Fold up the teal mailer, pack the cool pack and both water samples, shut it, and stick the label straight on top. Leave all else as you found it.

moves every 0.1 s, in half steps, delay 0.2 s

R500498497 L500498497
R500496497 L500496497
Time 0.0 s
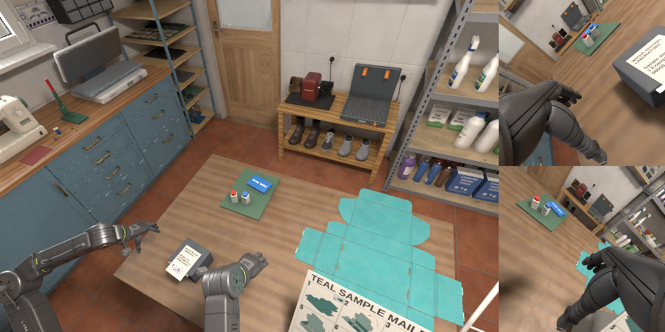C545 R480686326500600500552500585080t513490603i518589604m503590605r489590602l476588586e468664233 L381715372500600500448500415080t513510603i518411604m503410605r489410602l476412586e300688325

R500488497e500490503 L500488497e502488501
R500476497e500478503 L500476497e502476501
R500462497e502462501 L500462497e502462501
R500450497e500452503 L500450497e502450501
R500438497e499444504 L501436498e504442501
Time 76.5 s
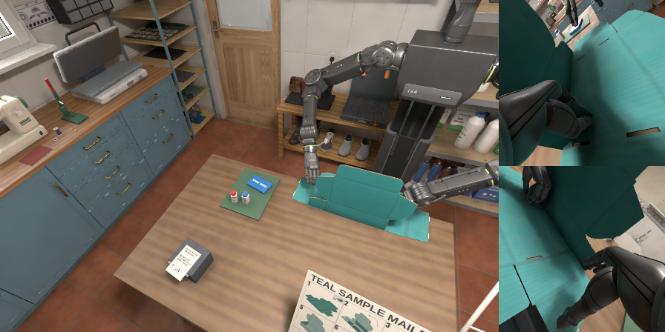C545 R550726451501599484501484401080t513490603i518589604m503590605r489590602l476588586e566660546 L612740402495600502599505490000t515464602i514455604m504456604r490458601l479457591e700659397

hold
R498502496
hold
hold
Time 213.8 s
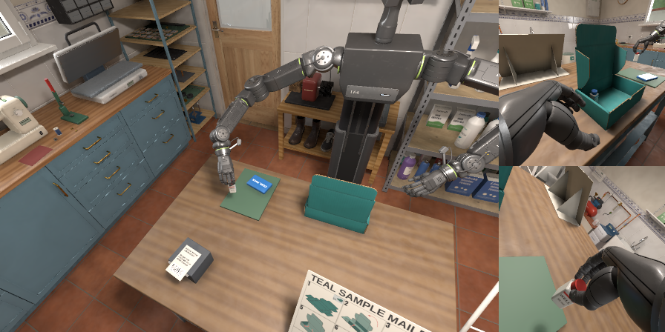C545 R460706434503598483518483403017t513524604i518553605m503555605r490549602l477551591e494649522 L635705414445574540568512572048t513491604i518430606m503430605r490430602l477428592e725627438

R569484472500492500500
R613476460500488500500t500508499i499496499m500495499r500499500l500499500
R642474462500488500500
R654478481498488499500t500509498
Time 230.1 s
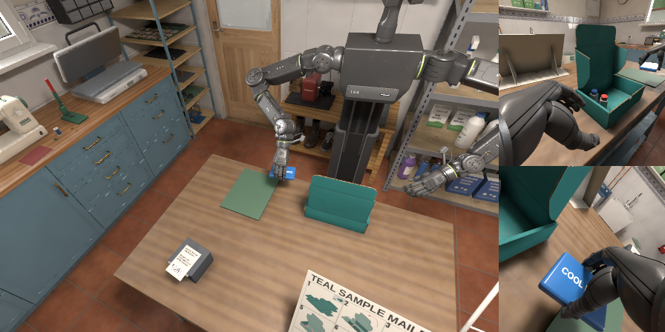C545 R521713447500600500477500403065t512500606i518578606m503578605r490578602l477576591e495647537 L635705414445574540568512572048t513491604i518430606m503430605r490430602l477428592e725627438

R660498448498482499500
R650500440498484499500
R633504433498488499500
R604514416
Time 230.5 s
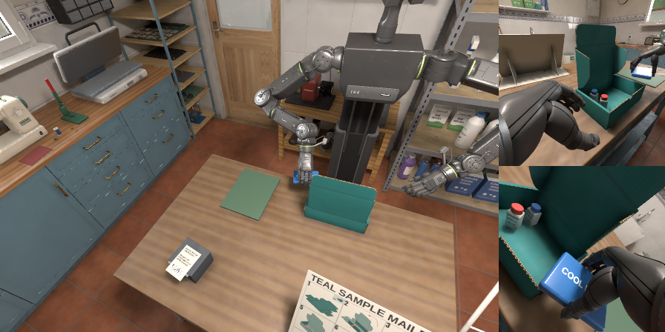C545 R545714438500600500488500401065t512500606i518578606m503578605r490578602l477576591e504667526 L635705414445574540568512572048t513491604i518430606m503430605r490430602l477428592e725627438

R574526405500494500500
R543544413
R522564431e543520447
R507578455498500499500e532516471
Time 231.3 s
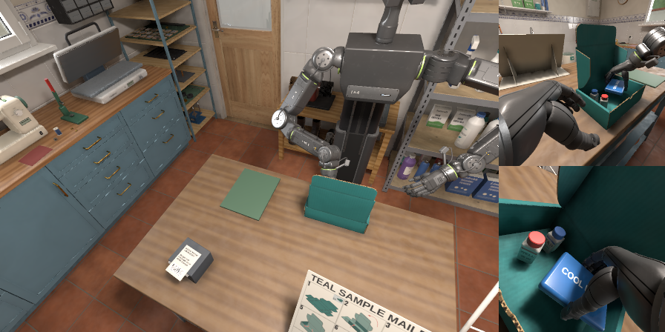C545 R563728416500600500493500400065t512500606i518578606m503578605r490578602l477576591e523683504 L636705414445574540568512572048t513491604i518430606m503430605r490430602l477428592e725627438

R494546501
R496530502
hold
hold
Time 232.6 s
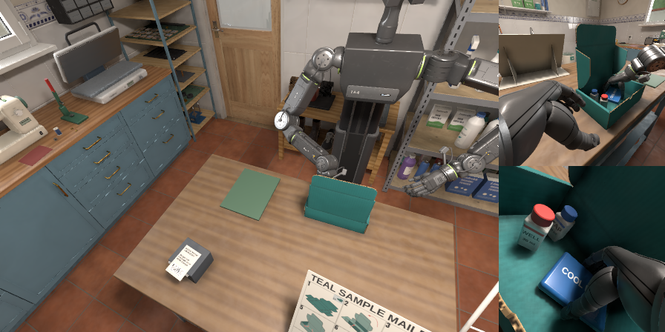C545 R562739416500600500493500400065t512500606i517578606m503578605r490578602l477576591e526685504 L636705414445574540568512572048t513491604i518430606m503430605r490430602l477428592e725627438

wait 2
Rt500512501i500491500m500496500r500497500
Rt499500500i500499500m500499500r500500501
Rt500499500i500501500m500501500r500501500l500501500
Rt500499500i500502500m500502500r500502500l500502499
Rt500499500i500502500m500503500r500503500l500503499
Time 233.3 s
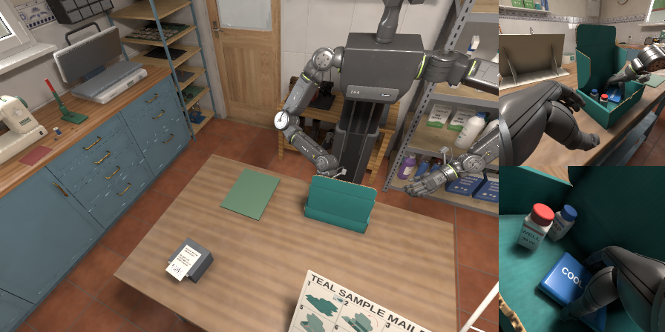C545 R562739416500600500493500400067t512499605i517578605m503578605r489578602l477576591e526685505 L636705414445574540568512572048t513491604i518430606m503430605r490430602l477428592e725627438

Rt500499500i500503500m500503500r500503500l500504499
Rt500499500m500503500r500503500
hold
hold
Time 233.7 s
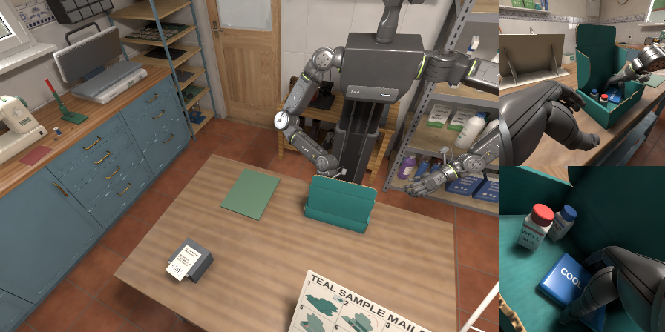C545 R562739416500600500493500400073t512496605i517582605m503582605r489582603l477578590e526685505 L636705414445574540568512572048t513491604i518430606m503430605r490430602l477428592e725627438

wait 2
Ri500501500l499502499
Rt500498500i500503500m500503500r500503500l499506497
hold
R500480503
R501448506t500498500l499505498
R500418510
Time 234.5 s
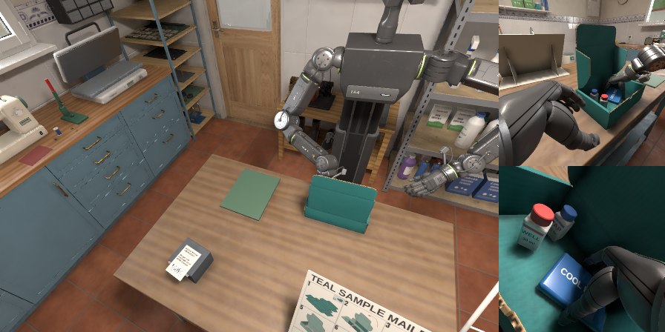C545 R562739416500600500493500400078t512494605i518586605m503586605r489586603l477581589e526685505 L636705414445574540568512572048t513491604i518430606m503430605r490430602l477428592e725627438

R499400514499496502500i500501500r500501500
R497400520497490500500t500504500i500497500m500495500r500496500l500498501e459472501
R493408530492482501500i500497500e450466513
R487422540487472500500t500504500i500498500
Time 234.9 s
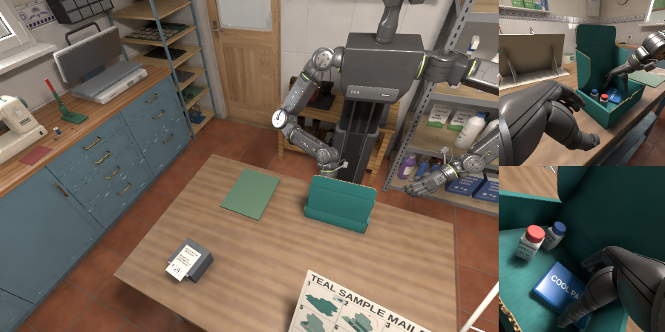C545 R562727417500600499494499400080t512493604i518586605m503586605r489586603l477585588e523684505 L636705414445573540568512572048t513491604i518430606m503430605r490430602l477428592e725627438

R479436552482460501500i500501499r500498500
R473448560477450500500i500503498
R468456566474442501500i500505498
R465462569473440502500t500505501m500499500
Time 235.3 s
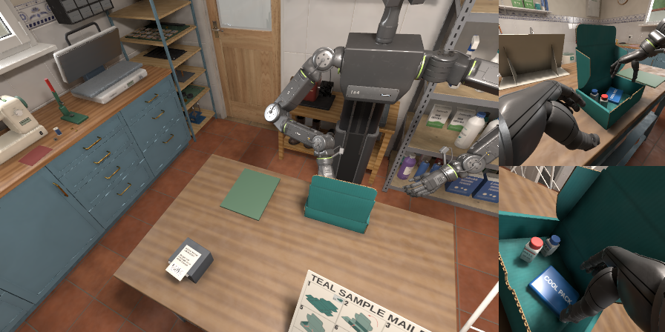C545 R560715422500600492509492401069t512498604i517579607m503581605r489582603l477582589e515678509 L636705414445573540568512572048t513491604i518430606m503430605r490430602l477428592e725627438

R466466572472438501500t501500500i501506498
R471472561476446502500t500499500i501503499
R480480540i500502499
R489490522491482498500i500502499
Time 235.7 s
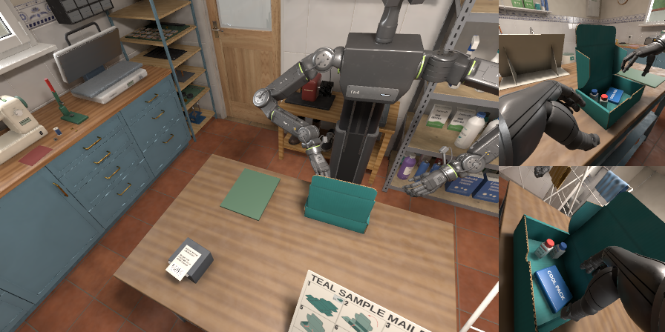C545 R556709432503598478540479411068t513500605i517581607m503580605r489581603l477582589e502665521 L635705414445574540568512572048t513491604i518430606m503430605r490430602l477428592e725627438

Rm500501500
Ri500503498
Rt500502500i500507498m500499500
Rt500511501i500502500m500497500
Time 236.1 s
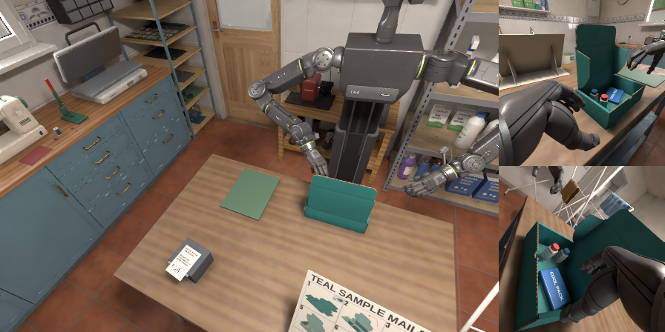C545 R554707435506596473550474417069t513498605i517579607m503581605r489581603l477582589e498657526 L635705414445574540568512572048t513491604i518430606m503430605r490430602l477428592e725627438

Rt501520501i500497501m500494500 B498498501
Rt501521500i500493501m500495500 B492490504
Rt500490499i500501499m500503500 B484479509
B476469513
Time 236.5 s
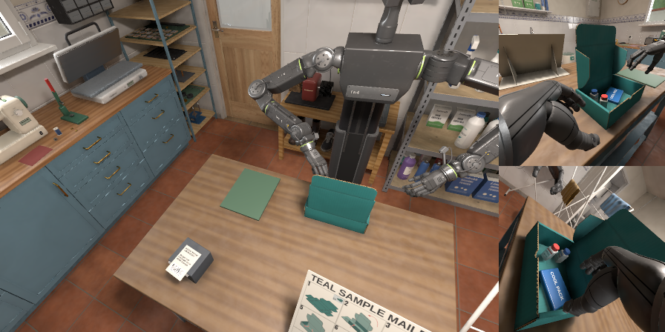C545 R554707436506596473550474417053t513512606i517579607m503577605r489581603l477582589e497656527 L636705414445573540568512572048t513491604i518430606m503430605r490430602l477428592e725627438

B469461517
B464454519
B462450521
B461449522
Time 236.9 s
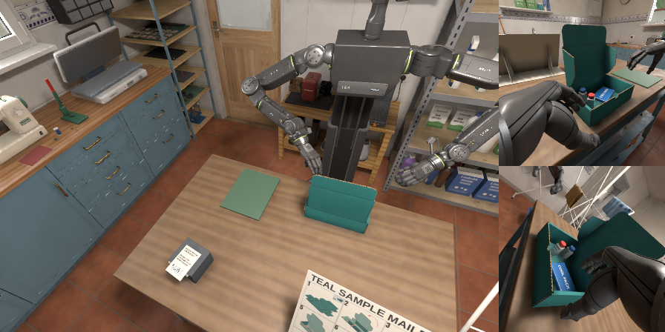C545 R548707448507596474553474419069t513499605i517581606m503581605r489581603l477582589e489656535 L630705430443574537565512575048t513491604i518430606m503430605r490430602l477428592e720627455

B462450522
B465454520
B470461516
B476470513
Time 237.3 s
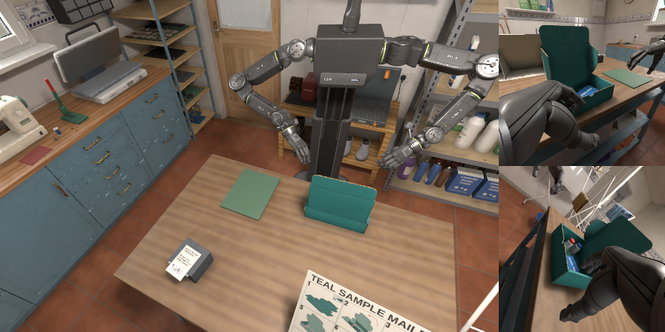C545 R537707466509596474558474423070t513498605i517581606m503581605r489581603l477582589e474656548 L621705453441574534560512579048t513491604i518430606m503430605r490430602l477428592e709627483

B484480509
B493491504
hold
R505500494
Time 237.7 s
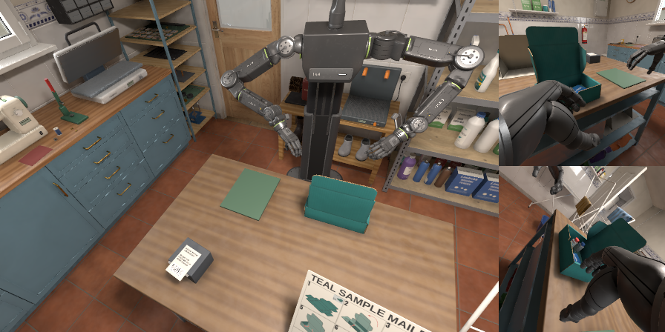C545 R531707476510596474561473425070t513498605i517581606m503581605r489581603l477582589e464656557 L615704466440574531558512581048t513491604i518430606m503430605r490430602l477428592e701627501

hold
hold
hold
hold
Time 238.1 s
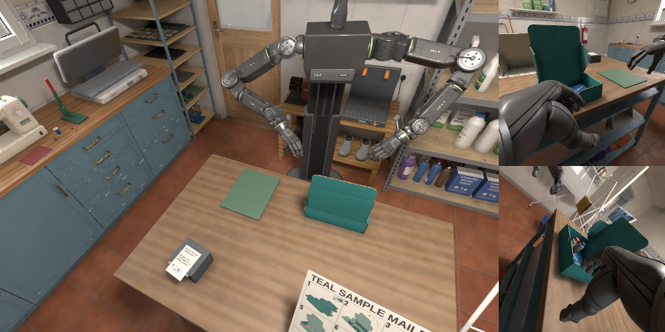C545 R532707474509596475561474425070t513498605i517581606m503581605r489581603l477582589e463656557 L616705464440573532558512581048t513491604i518430606m503430605r490430602l477428592e701627501

hold
hold
R502462464496492489500 L490464473480494497500t500498500i500502500m500502500r500502500l500502500
R503424430491482478500 L478428446460488493500t500496500m500501500
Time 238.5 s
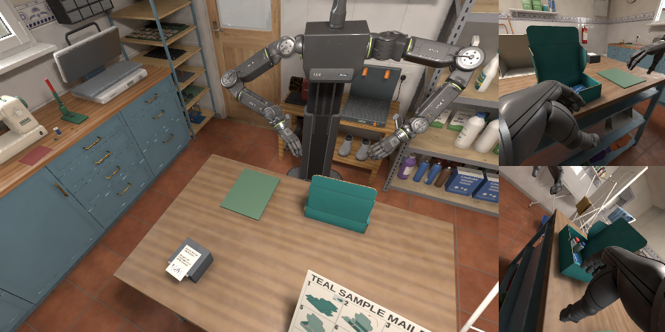C545 R531707475510596474561474425070t513498605i517581606m503581605r489581603l477582589e463656557 L615705465440574532558512581048t513491604i518430606m503430605r490430602l477428592e701627501

R502392398487476470500 L468398423443482489500t500489499i500505500m500503500
R500382390486474469500 L465388413437480487500t500497500i500502500m500501500
R499408414488482476500 L466384409432478487500t500502500i500499500
R499442449492490484500 L470380407432476487500
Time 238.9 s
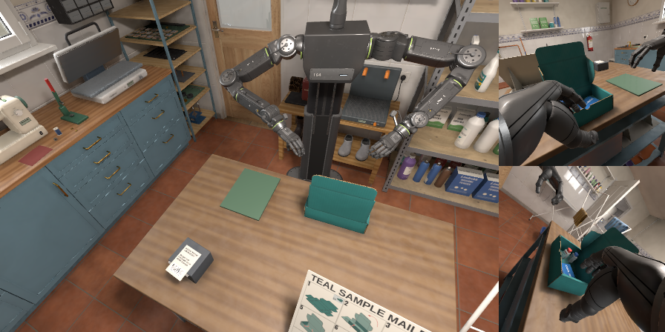C545 R532697464521594472564465432070t513498605i517581606m503581605r489581603l477582589e462652551 L612695456441580513554526580039t513485604i518434606m503432605r490431602l477430592e702627503

L470378407431476488500i500499500
L467378407430476490500
R500496503 L463380407430476490500e469526454
L465388411433478489500e464522448
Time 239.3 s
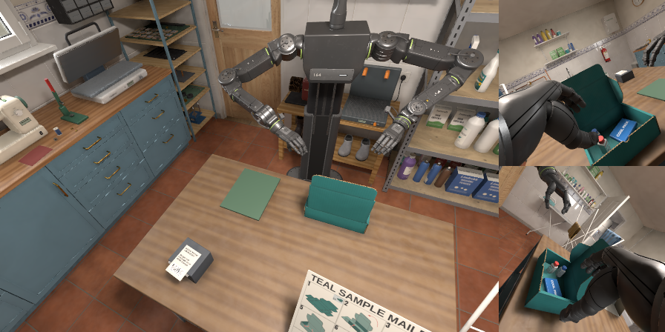C545 R532688455531590470565457437070t513498605i517581606m503581605r489581603l477582589e462648543 L607678441448582478548550572043t513488604i518432606m503432605r490432602l477430592e702632505

L472416434450484493500
L483450462
hold
L498490499494498501500
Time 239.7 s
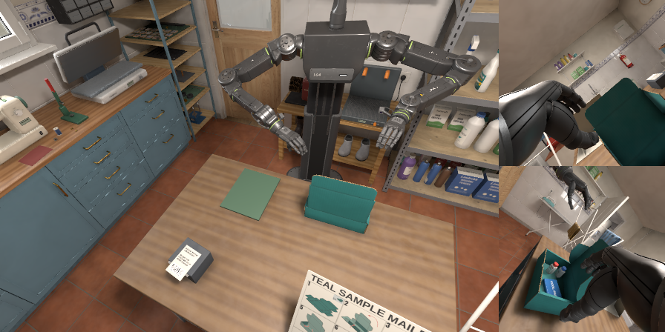C545 R532688455531590470565456438070t513498605i517581606m503581605r489581603l477582589e462648543 L602662427456573448544569558043t513488604i518432606m503432605r490432602l477430592e698635499

L500496503497498500500
hold
hold
hold
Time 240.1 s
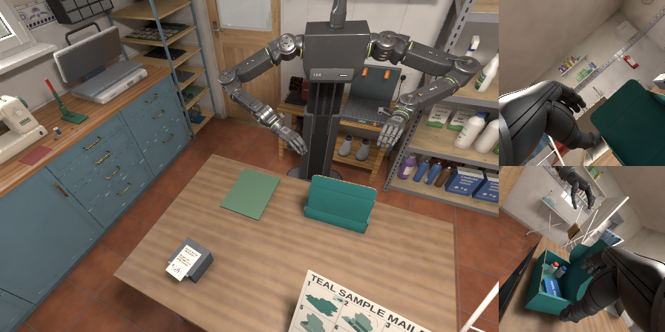C545 R532687456531590470565456438070t513498605i517581606m503581605r489581603l477582589e462648543 L601660426457571444543571556043t513488604i518432606m503432605r490432602l477430592e697635497

hold
hold
R502498504
hold
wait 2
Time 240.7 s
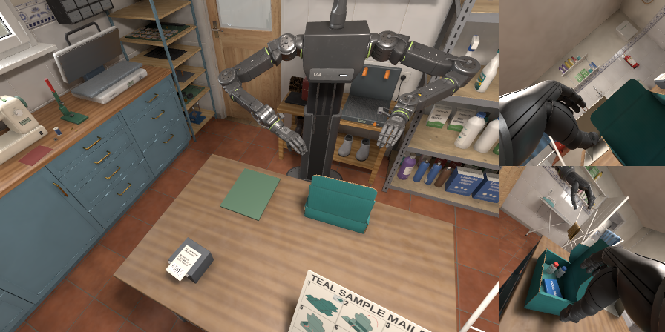C545 R532687456531590470565456438070t513498605i517581606m503581605r489581603l477582589e462648543 L601660425457571444543571556043t513488604i518432606m503432605r490432602l477430592e697636497

R506546482500490500500 L465496473506498495500
R512592461500482500500 L429494444514494491500
R515628444500474500500 L397492420520492487500
R517636438500472500500 L385492410522492484500e382474381
R519628442500470503500 L387492410523494482500e375462390
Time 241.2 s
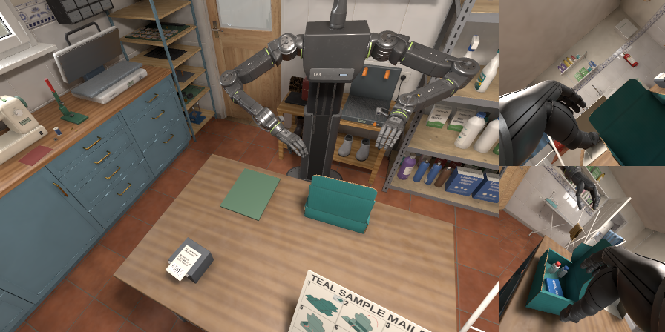C545 R533692454532590471567457440070t513498605i517581606m503581605r489581603l477582589e464651541 L598660423458573445544569558043t513488604i518432606m503432605r490432602l477430592e693636493

R523614450500470503500 L397494414522494484500e372456404
R523598460501472506500 L411496415520496483500e379452421
R521584468501476506500 L424502415519496484500e381458435
R516570479500484503500 L433506412518498486500e383458446
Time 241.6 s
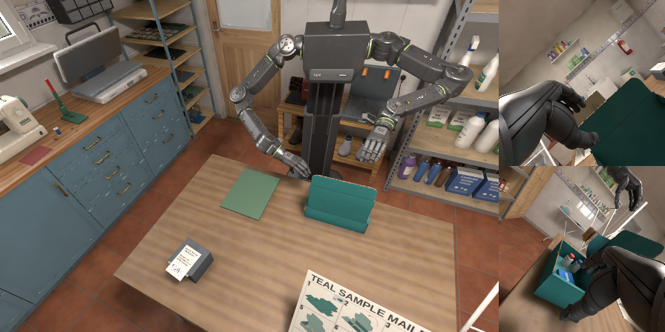C545 R536713444536591478576458451070t513498605i517581606m503581605r489581603l477582589e476665531 L581660408467582454547557568043t513488604i518432606m503432605r490432602l477430592e675632476

R508558489500490503500 L441512415517498488500t500497500i500503500m500503500r500503500l500502500e383462456
R504538498e533514483 L459524439512498491500t500492500i500509500m500508500r500508500l500508500
R502520501 L477534468t500498500i500501500m500501500r500506500l500506500
Ri500498500 L493548490t500492499i500504499m500501500r500506500l500506500
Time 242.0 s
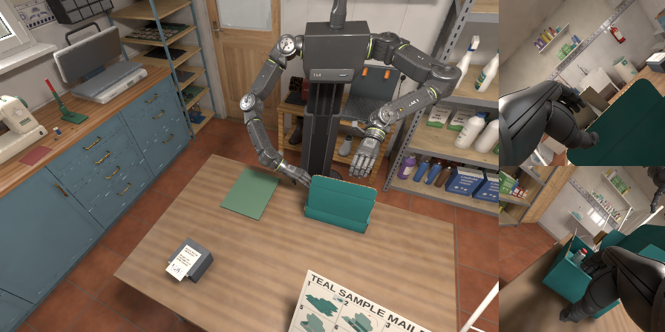C545 R538726439537591482582459460070t513498605i517581606m503581605r489581603l477582589e487671523 L569662395474589463550545574042t513488604i518433606m503433605r490432602l477430592e658625467

Rm501495501 L501552498t500498500i500505500m500504500l500502500
Ri501496500 L506540499t500497500i500505500m500505500r500505500l500504500
Ri501495500m501493502 L504524501t500498500i500505500m500505500r500505500l500504500
Rm501493502 Lt500497500i500506500m500505500r500505500l500504500
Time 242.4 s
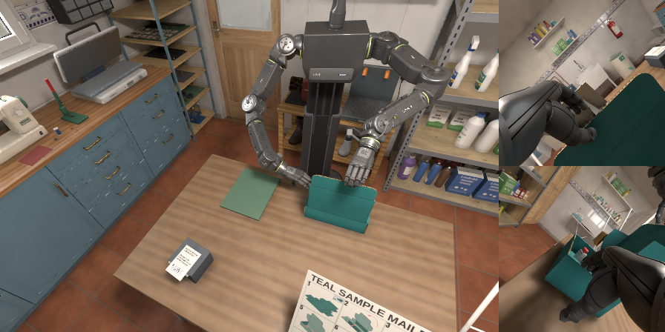C545 R538727439538591481582458461074t513498605i517584605m503585604r489581603l477582589e489672523 L566668391477591465551542575030t513481604i518439605m503437605r490440602l477438592e651627465

Ri500495501m501492502 Lt500497500m500505500r500505500l500505500
Ri500495501 Lt500497500i500505500m500505500r500505500l500505500
Rm501491502 Lt500497500i500506500m500505500r500505500l500505500
Ri500495501m501490502 Lt499496500i500506500m500505500r500505500l500506500
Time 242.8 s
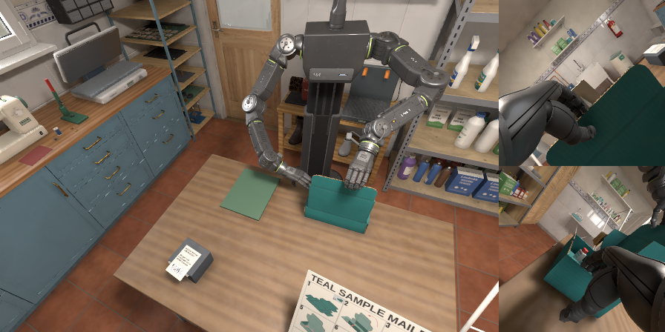C545 R538727439538590481581457461073t513498605i518582604m503584604r489581603l477582589e489672523 L567671391477591465551542575021t513479604i518446606m503444605r490446602l477443592e651629465

Li500506500m500505500r500505500l500506500
Ri500495501m501490502 Lt500496500i500506500m500505500r500505500l500506500
Rm501489502 Lt500496500i500506499m500505500r500505500l500506500
Lt500496500i500504499m500505500r500504500
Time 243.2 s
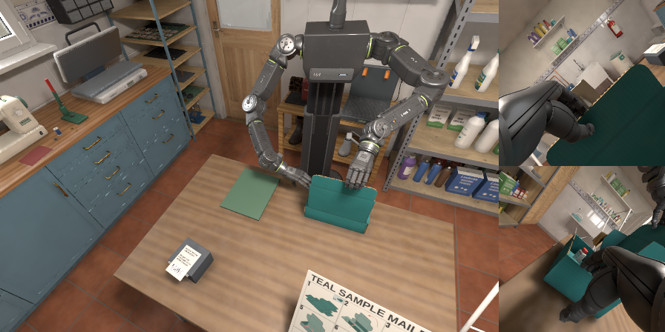C545 R538726439538590481581457461072t513498605i518581605m503583605r489581603l477582589e489672523 L567671391477591465551542575010t512475604i518453606m503450605r490452602l477450592e651629465

Rm501489502 Lt500499500r500503500l500503500
Rm501488502 Lt501493498i499505499m500501499r500505500l500504500
Ri499496501 Lt501486495i499509497m500501498
Lt502482494i499511496m500502498
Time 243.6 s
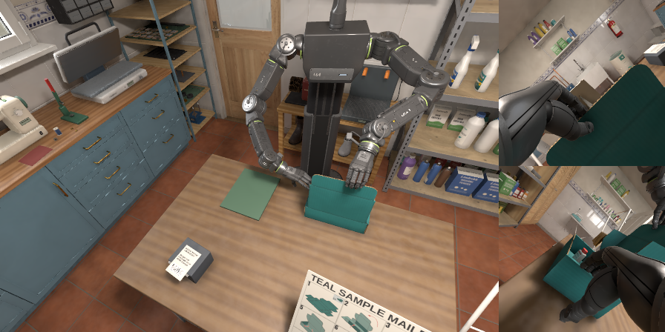C545 R538726439538590481581457461071t513498605i518580605m503583605r489581603l477582589e489672523 L567671391477591465551542575004t513473605i518456606m503456605r489457602l477456592e651629465

Rm501487501 L502500504499500502500t502484494
Ri500498501 L508506519488500509500t502482494i499512495m500503500l500501500
L516510535474500518500m500502500
Ri500498500m501487501 L520514543464500525500
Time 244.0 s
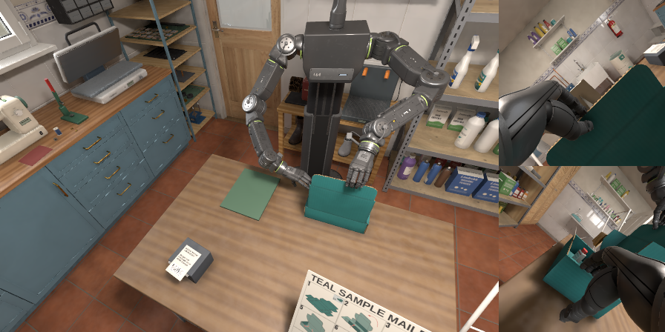C545 R538726439538590481581457461071t513498605i517579606m503583606r489581603l477582589e489672523 L567671391477591465551542575001t513471604i518457606m503458603r489461603l477459592e651629465

Rm501486501 L519518542456502529500r500501499
L516522535454502531500t501484494r501503498l501502499e537630558
Ri500499500m501486500 L513526530454500531500
L514532528454500531500
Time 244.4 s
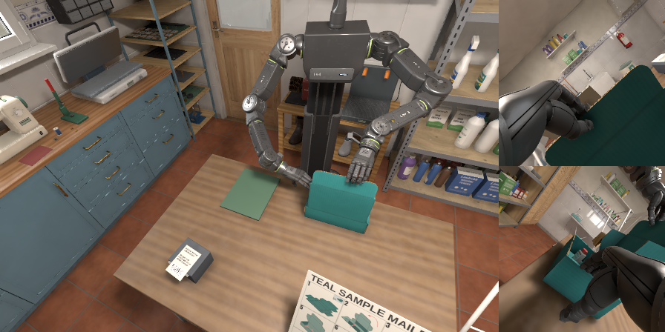C545 R538726439538590481581457461070t513498605i517579606m503582606r489581603l477582589e489672522 L569671396468581452545558568000t513470604i520457606m503459604r489461603l476459592e659641470

Ri501500500 L513538530454500531500
Rm502486500 L512546524457500527500e462656604
Ri500501500 L511558516463498522500e438646606
Ri500501500m502486500 L504568498474496515500e428608579
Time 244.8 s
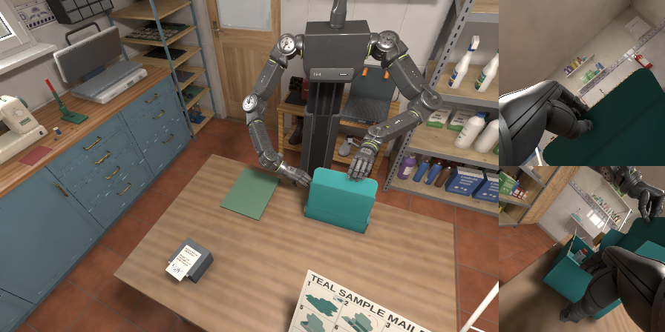C545 R539726439538590481581457461070t513498605i517579606m503582605r489581603l477582589e489672522 L571673401455561435534579551000t513470604i520457606m503458604r490461602l476459592e662661480

L496574482486496509500e437560537
L487568468494498505500e450514497
Rm502484501 L484560458m500503498l499500500e458484469
L482552451
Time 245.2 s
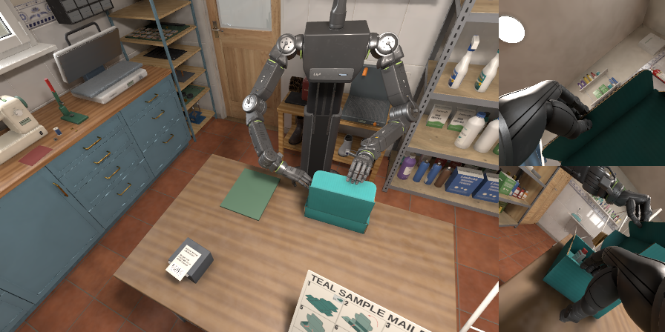C545 R538726439538590481581457461071t513498605i517580605m503583605r489581603l477582589e489672522 L571680401450544425525590536000t513469604i520458606m503458604r489460603l477460592e654679493

L482546451t502483493i497509496m501502499l499500500
Rm501483500 L488534463
L494524481t501487495i497507497r501503498
Rm501482500 L504512505t500496499i499503499m500501499r500502499
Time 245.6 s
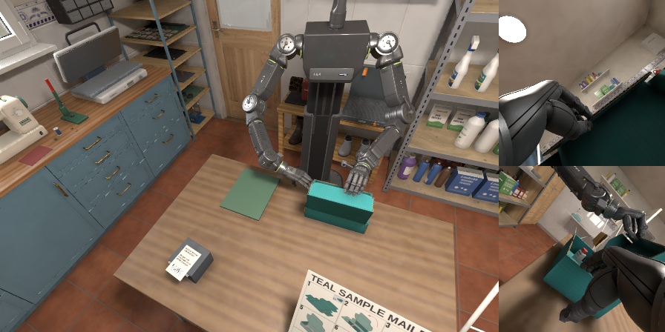C545 R538726439538590481581457461071t513498605i518581605m504583605r489581603l477582589e489672522 L568687395449541424523591534000t512470604i520458605m503457604r489459603l477460592e647676487

L512500524506500499500t500501500i500501500m499501500r500501500l500499500
Ri500501500m501482500 L517492538507500498500t500501500i501500500m499500500r500500499l500498500
L519486544t500501499m499499499r500499499l500497500
Rm501481500 L519484547507502498500t500501499i500499500m500498499r500498500l500497500
